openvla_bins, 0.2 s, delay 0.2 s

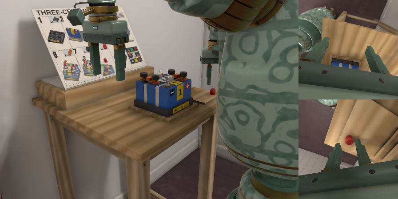R 245 -68 916, 2 93 37, -100 0 5, 31. L -100 -66 593, 3 93 36, -74 -22 63, 80. Base. Camera 336, -2 -93 -36

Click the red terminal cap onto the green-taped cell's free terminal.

127 134 131 128 128 128 71 128 128 128 128 128 128 185 128 128 128
